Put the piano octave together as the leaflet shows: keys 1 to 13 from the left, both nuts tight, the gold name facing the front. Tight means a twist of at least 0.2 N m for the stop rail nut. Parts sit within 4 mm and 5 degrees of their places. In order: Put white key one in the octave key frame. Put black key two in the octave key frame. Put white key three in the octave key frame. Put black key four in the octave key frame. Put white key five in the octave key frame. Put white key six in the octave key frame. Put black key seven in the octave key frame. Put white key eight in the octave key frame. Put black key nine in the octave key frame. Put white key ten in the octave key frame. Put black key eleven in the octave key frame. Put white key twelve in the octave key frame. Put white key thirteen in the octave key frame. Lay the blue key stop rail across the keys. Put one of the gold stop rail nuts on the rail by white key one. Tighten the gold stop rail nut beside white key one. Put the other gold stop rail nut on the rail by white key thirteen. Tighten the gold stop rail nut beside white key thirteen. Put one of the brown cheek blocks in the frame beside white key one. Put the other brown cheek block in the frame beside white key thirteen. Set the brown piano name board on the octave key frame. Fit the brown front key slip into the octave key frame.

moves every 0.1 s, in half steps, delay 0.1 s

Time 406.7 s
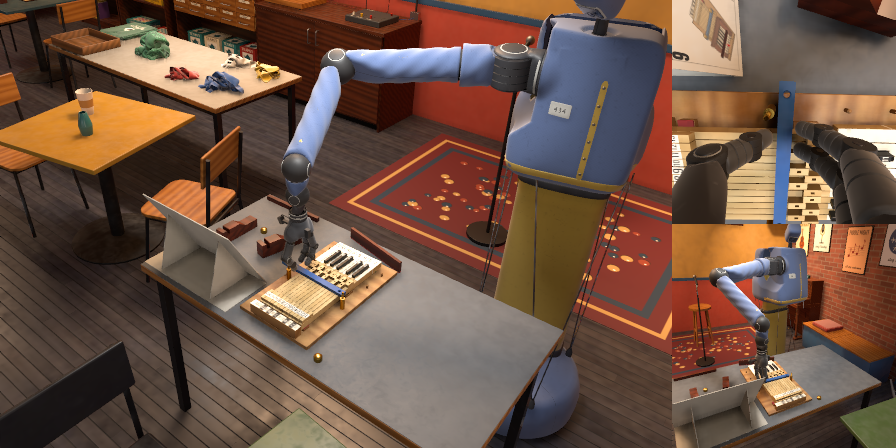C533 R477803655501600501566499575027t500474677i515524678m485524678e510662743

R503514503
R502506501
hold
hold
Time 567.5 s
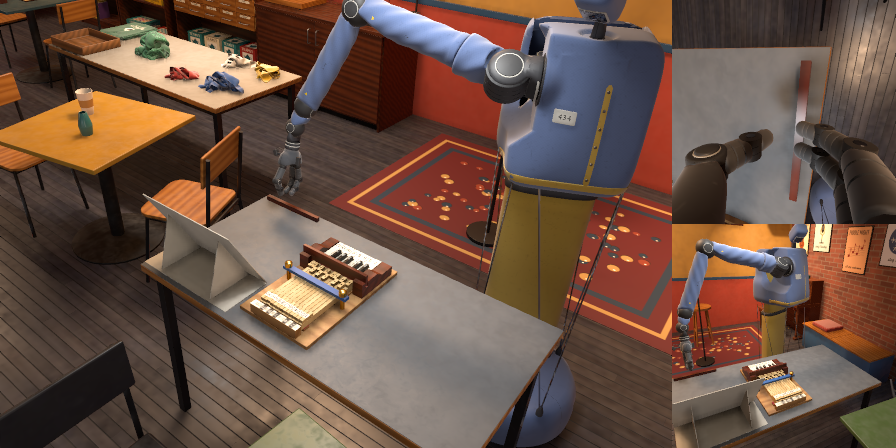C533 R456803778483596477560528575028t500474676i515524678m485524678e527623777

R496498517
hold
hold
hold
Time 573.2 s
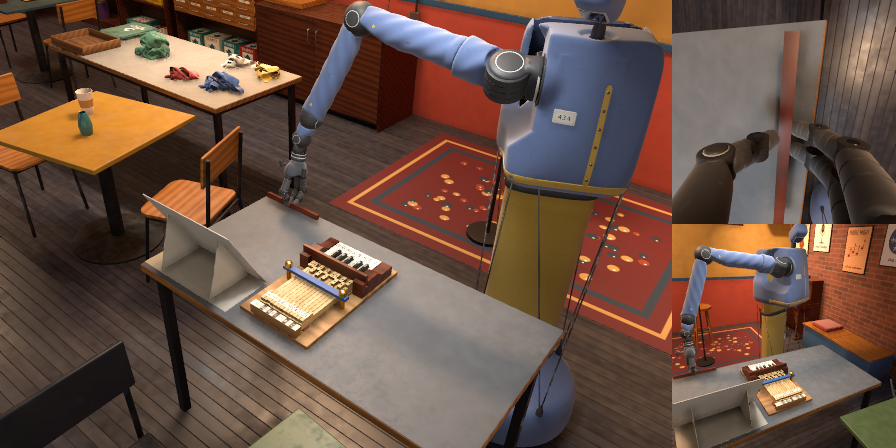C533 R461814776482596477560529575011t500483676i515517678m485517678e529633783

R503440500
R501460498
R501482496
hold
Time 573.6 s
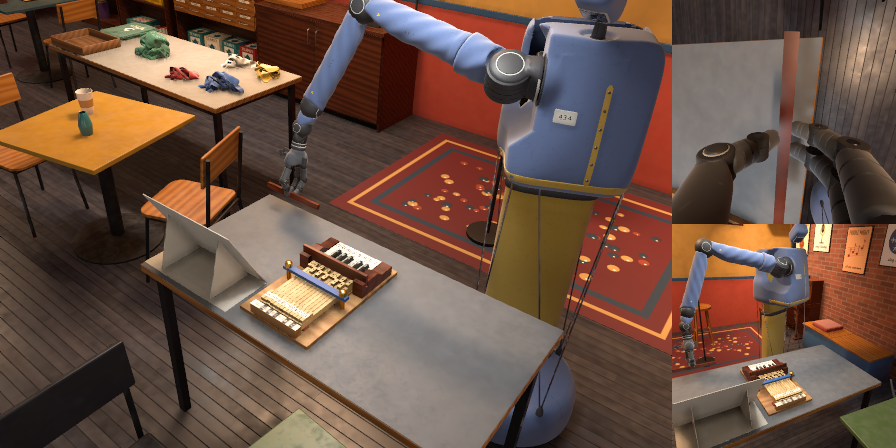C533 R461803776481596478560529575011t500483676i515517678m485517678e533622784

hold
R501496498
hold
hold
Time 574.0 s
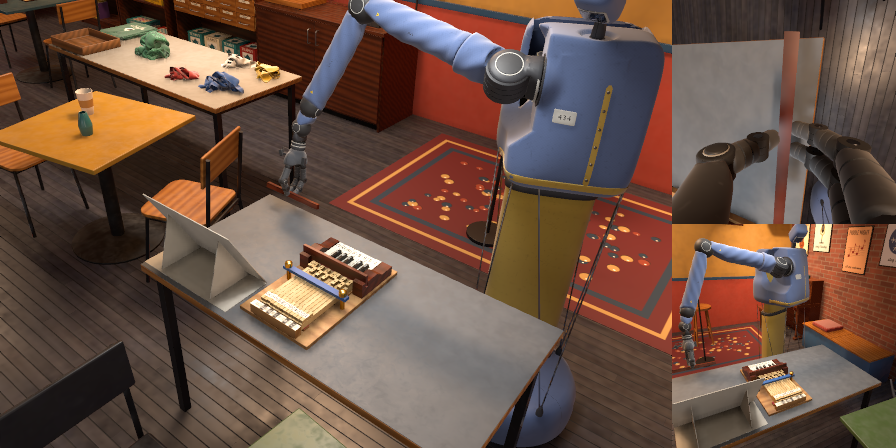C533 R461803776482596477560529575011t500483676i515517678m485517678e533622784

hold
R503496500
Re497516503
hold
hold
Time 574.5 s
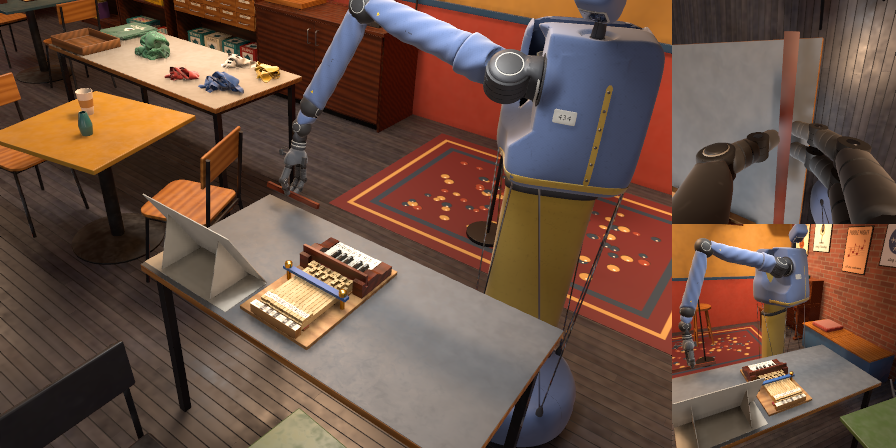C533 R461803777482596477560529575011t500483676i515517678m485517678e533622785

hold
R512496484
R523494470
R539494452503500500500
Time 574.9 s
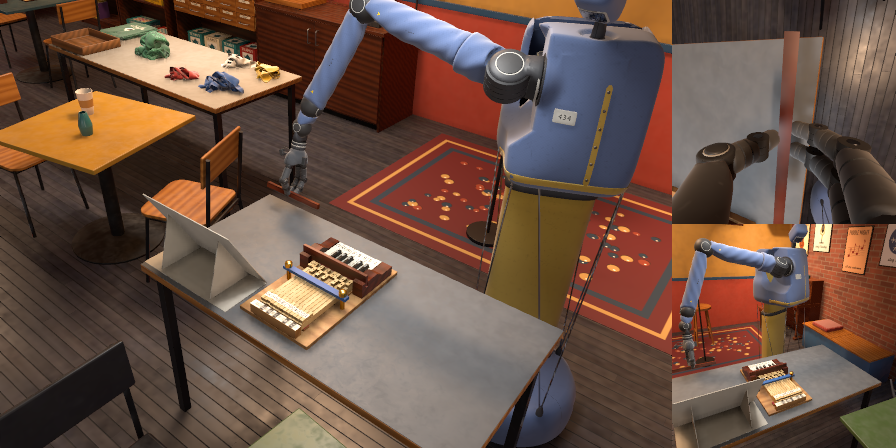C533 R462803775482596477560529574011t500483676i515517678m485517678e534622785

R555494434
R563494422501500498500e497490492
R562492419e497492492
R562492419503500497500e494496489
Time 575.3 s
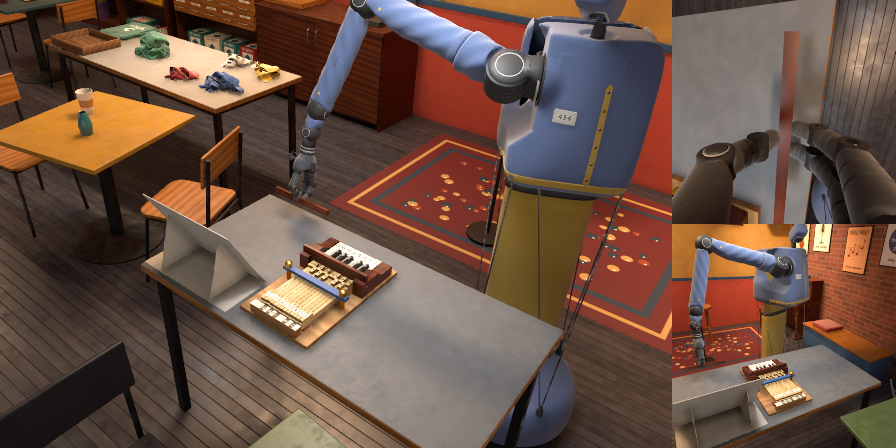C533 R473802762482596479560528575011t500483676i515517678m485517678e534617784

R563494422e494500492
R563494422
R563494422500500497500
R563492422501500496500
